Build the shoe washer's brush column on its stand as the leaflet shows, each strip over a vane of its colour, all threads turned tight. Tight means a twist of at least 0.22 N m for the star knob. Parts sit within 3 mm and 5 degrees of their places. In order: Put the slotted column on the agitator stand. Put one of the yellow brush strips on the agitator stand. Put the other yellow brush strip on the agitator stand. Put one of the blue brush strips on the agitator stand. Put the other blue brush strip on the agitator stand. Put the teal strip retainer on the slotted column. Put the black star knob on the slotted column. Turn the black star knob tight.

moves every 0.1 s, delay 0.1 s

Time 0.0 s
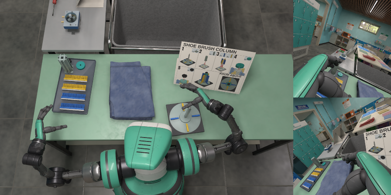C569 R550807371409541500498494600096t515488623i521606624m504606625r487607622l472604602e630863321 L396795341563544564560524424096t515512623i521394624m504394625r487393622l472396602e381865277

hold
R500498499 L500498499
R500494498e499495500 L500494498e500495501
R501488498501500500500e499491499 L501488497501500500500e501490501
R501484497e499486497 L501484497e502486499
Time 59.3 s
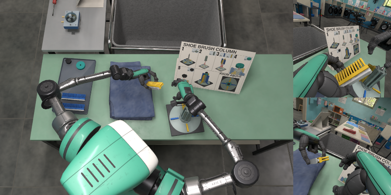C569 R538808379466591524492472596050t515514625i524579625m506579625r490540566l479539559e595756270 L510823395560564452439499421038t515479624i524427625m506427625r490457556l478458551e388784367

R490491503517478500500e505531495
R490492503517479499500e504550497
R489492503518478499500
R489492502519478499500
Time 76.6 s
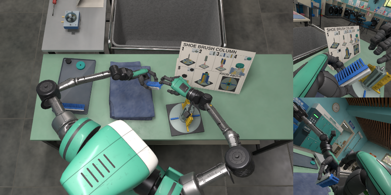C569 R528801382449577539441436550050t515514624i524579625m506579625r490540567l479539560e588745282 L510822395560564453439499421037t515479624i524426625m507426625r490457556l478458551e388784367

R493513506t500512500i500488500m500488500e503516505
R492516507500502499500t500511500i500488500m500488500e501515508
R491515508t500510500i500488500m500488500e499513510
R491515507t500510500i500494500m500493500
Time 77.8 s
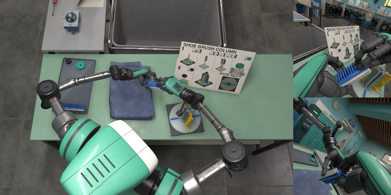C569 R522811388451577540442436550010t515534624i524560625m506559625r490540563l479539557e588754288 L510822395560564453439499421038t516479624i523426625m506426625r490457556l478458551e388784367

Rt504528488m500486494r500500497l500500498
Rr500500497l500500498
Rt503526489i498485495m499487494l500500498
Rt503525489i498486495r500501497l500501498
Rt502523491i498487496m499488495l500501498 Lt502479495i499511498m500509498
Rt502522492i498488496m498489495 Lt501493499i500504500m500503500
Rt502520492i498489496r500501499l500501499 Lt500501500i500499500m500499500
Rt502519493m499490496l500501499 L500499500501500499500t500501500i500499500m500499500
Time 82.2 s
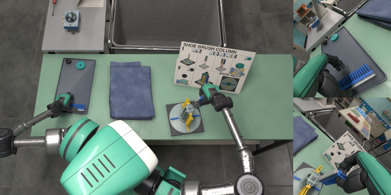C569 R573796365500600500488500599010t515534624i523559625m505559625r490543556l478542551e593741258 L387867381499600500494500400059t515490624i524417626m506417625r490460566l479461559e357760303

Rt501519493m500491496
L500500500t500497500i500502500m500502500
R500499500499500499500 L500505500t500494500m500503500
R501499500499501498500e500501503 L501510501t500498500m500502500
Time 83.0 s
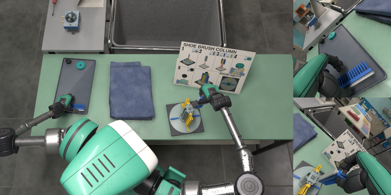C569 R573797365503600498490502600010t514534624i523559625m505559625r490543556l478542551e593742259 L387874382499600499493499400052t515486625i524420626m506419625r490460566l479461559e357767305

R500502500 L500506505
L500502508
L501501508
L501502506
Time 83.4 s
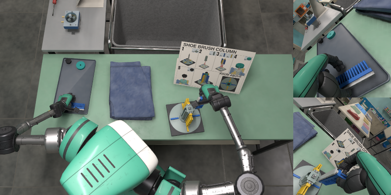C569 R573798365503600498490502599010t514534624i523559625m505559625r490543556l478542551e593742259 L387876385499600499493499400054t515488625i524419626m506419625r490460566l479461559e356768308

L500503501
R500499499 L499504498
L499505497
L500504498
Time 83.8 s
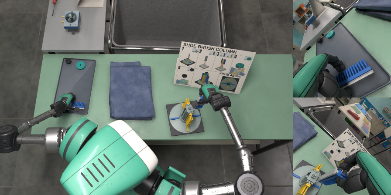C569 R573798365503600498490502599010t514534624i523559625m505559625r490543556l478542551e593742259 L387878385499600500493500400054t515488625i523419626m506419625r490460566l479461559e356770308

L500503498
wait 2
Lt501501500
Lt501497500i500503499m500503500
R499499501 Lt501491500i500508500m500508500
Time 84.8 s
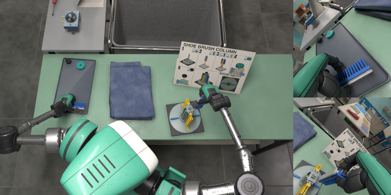C569 R573798365503600499491502600010t514534624i523559625m505559625r490543556l478542551e593742259 L387878384498600499492499400039t515481624i523426625m506426625r490460565l479461558e356770308

R499499501 L499502501t503467489r500500497
L499499500500499500500t503467490i498517496m499517495r500500497l501499498
L500493500i498517496l501499498
L500484500m499518494r500500497l501499498
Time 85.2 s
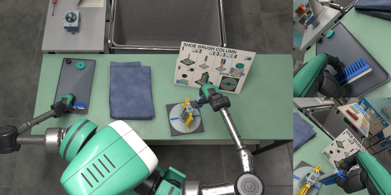C569 R573797365503600499492501600010t514534624i523559625m505559625r490543556l478542551e593742259 L387877384498600499493499400037t515479624i523427625m506426625r490460562l479460556e356770308

L500478499m500516494r500500497l500500498
L501475499t503469490i499515496m500515495l500500498
L501475500t503470491i499515497r500499497l500500498
L500481500t502471492i499514497m499514496l500499498
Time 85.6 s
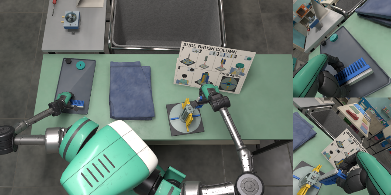C569 R573797365503600499492501600010t514534624i523559625m505559625r490543556l478542551e593742259 L388867384498600500493500400037t515479624i524427625m506427625r490460558l479459553e357760306

L500488500
Lt502472492r499499499
L500498500
Lt502473493i499513497m500513496r499499499
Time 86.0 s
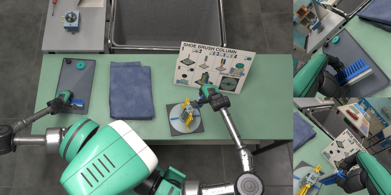C569 R573797365503600499492501600010t514534624i523559625m505559625r490543556l478542551e593742259 L388863384498600500493499400038t515479624i524427625m506426625r490458557l478459551e357758305

Lr500498499
hold
hold
R501500499
R501501499
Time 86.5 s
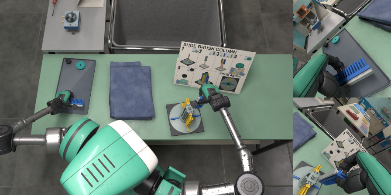C569 R573797365503600499492501600010t514534624i523559625m505559625r490543556l478542551e593742259 L388863384498600500493499400038t515480625i524427625m507426625r490457556l478459551e357758305

R500502499
R500503500
R500503500
R500504500
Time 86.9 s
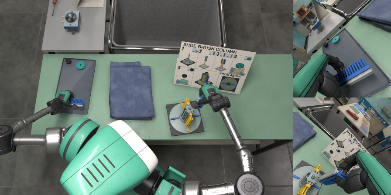C569 R573798365503600499492501600010t514534624i523559625m505559625r490543556l478542551e593742259 L388863384498600500493499400038t515480625i524427625m507426625r490457556l478459551e357758305

R500504499
R500504499
R500504500
R500504500
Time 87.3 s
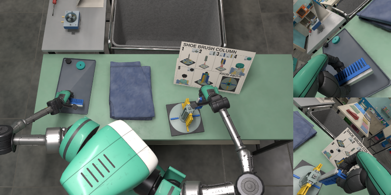C569 R573801365503600499492501600010t514534624i523559625m505559625r490543556l478542551e594743259 L388863384498600500493499400038t515480625i524427625m507426625r490457556l478459551e357758305

R500503500
R500502500
hold
hold
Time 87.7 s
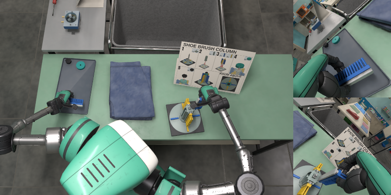C569 R573802365503600499492501600010t514534624i523559625m505559625r490543556l478542551e594743259 L388863384498600500493499400038t515480625i524427625m507426625r490457556l478459551e357758305

hold
R500508500 L506498500500501498500
R500518499 L514495501499501497500
R500529499 L526490502498502495500
R501536500e504515505 L537487503497503493500
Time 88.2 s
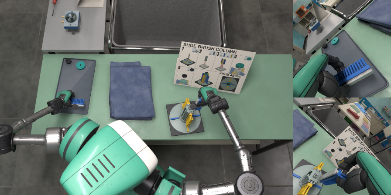C569 R573807364503600499492501600010t514534624i523559625m505559625r490543556l478542551e594746260 L392862385501600499492499400038t515480625i524427625m507426625r490457556l478459551e357756307

R501540500499500500500e504517507 L546484504496504491500
R501540500e504518507 L552482504496504490500
R500539500e504520506 L555480504496505489500
R500537499 L555480505496505488500
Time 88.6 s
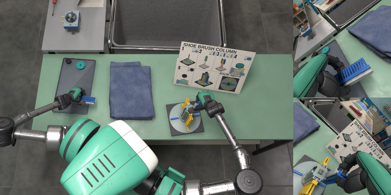C569 R573822365503600498492503600010t514534624i523559625m505559625r490543556l478542551e596751262 L410856386512599494487496401038t515480625i524427625m507426625r490457556l478459551e358755314

R501530499 L554481505496505488500e502508523
R501521500 L554481504496505488500
R500513500 L554480504497505489500
R500508499 L555480505497504489500
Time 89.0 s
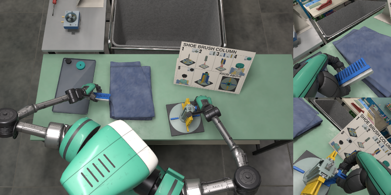C569 R573836365503600498491503600010t514534624i523559625m505559625r490543556l478542551e596757265 L437847389530594486478492403038t515480625i524427625m507426625r490457556l478459551e359758327

L555480505497504488500
L555481505497504488500
L554481505497504488500
L554481505497504488500
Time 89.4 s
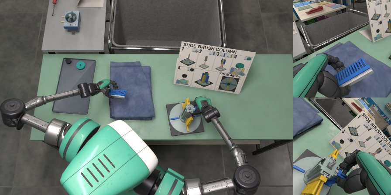C569 R573837364503600498492502600010t514534624i523559626m505559625r490543556l478542551e597758265 L459840390543588480471492405038t515480625i524427625m507426625r490457556l478459551e362764337

L554481505498504488500
L555481505498503488500
L555481505498503487500
L554481504498503487500
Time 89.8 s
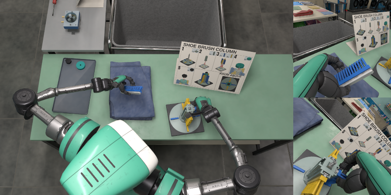C569 R573837364503600498492502600010t514534624i523559626m505559625r490543556l478542551e597758265 L486830393558577473464494407038t515480625i524427625m507426625r490457556l478459551e373773355

L548483504499503489500
L540486504499502491500e524509522
L529490503499501493500e519505516
L519493502500501495500
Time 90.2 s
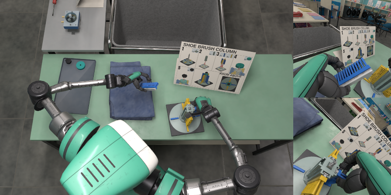C569 R573837364503600498492502600010t514534624i523559625m505559625r490543556l478542551e597758265 L504824394567567469460497409038t515480625i524427625m507426625r490457556l478459551e382777363

L508497501
L502498500t503473492
hold
hold
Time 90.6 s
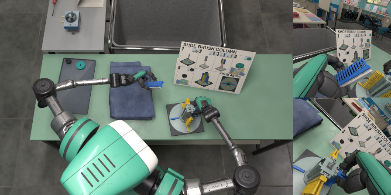C569 R573837364503600498492502600010t514534624i523559626m505559625r490543556l478542551e597758265 L510822395570564468459499409038t515480624i524427625m507426625r490457556l478459551e385778366

Rt501515495i499491497m500493497 Lt503471491i498514497m499514495
Rt500505499i500497499m500497499
R500497500t500499500i500501500m500501500
R500493500t500499500i500501500m500501500
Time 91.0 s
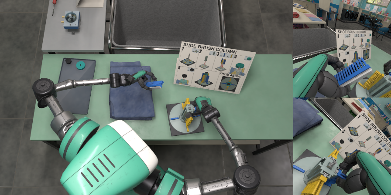C569 R574837364503600498492502600011t514533624i524560626m505559625r490543556l478542551e597758265 L510822395570564468459499409037t515479624i524427625m506426625r490457556l478459551e385778366

R500485500t500498500i499502500m500502500
R499480500500501500500t500498500i500502500m500502500
R496477502500505501500t500495500i500506500m500506500r500499501l500499501
R494477504500509503500t500490500i500511500m500511500r500499502e498490501
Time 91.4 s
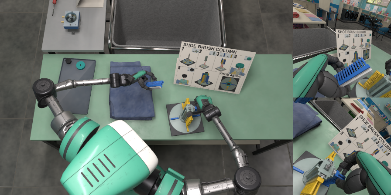C569 R573831365503600498493502600016t514531624i523563626m505562625r490543556l478542551e596756264 L510822395570564468459499409037t515479624i523427625m506426625r490457556l478459551e385778366

R490478506500515506500t500485500i500515500m500515500r500498506l501498505e497488504
R485481508500521508500t501487500i500512500m501513500r500499504l501499504
R482485509499526509500r500497504l501498504
R481487510499529510500r500498503l500500504
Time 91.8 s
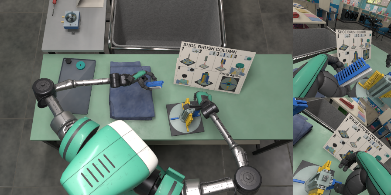C569 R568822368493600499519502598046t515516624i523578626m506578626r490541561l479540555e595751267 L510822395570564468459499409037t515479624i523427625m506426625r490457556l478459551e385778366

R480487511498530510500r500499503l500500504
R479487511497530511500r500500502e489488525
R479487511496530511500r500500502e487486526
R480488511494530511500r500501502e486489527
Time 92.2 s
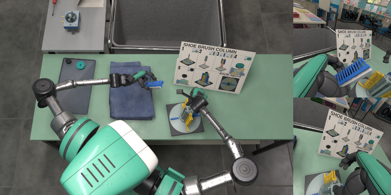C569 R559816372478597503558511581050t515514624i523579626m506579626r490539564l478539559e591747277 L510822395569564468459499409037t515479624i523427625m506426625r490457556l478459551e385778366

R480487511493529512500e485491527
R480487511492528512500e484493527
R480487511491528512500e482493527 Lt502472492m500514496
R480487511490528513500e481495527
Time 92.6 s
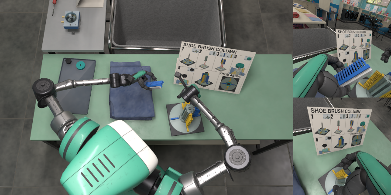C569 R551811377465593506581527552050t515514624i523579626m506579625r490540566l478539560e586744285 L510822395570564468459499409037t515479624i523427625m506426625r490457556l478459551e385778366

R480487511489527513500
R480487511488526513500
R480488511487526513500
R480488511486525513500 Lt501473492i499513497
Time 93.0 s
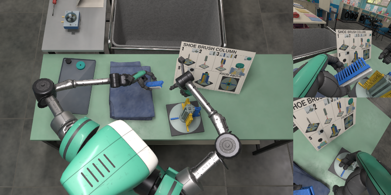C569 R540805382449585510586551505050t515514624i523579626m506579625r490540566l478539560e576743299 L510822395570564468459499409038t515479624i523427625m506426625r490457556l478459551e385778366

R482489510487522512500
R485491508489518510500
R489493506492512508500
R493496503495508505500
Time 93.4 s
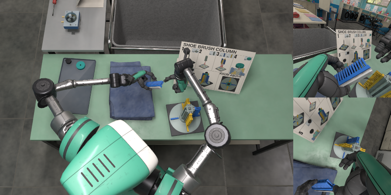C569 R533800386439578512572562470050t515514624i523579626m506579625r490540566l478539560e568746307 L510822395570564468459499409038t514479624i524427625m507426625r490457556l478459551e385778366

R497497501497504503500
Lt502474493m499513496
R500500500
hold
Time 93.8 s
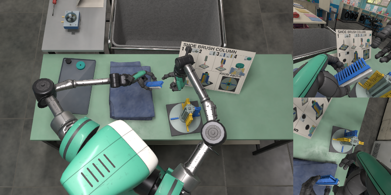C569 R531799387436576513568563464050t515514624i523579626m506579625r490540566l478539560e567747308 L510822395570564468459499409038t514479624i524427625m506426625r490457556l478459551e385778366

Rt500503500i500497500m500497500
R498502500t500509500i500491500m500491500e498496500
R495505500501500499500t500512500i500487500m500488500e498497501
R490509501t500511500i500487500m500487500
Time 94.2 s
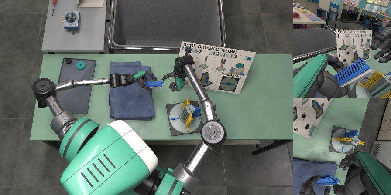C569 R531800387436576513568563464040t515519624i524574626m506574626r490540566l478539560e567746308 L510822395570564468459499409038t514479624i524427625m506426625r490457556l478459551e385778366

R488512501t500511500i500486500m500487500
R488512501500501499500t500510500i500493500m500492500
R488512501t500509500i500494500m500494500
R489511501t500504500m500497500
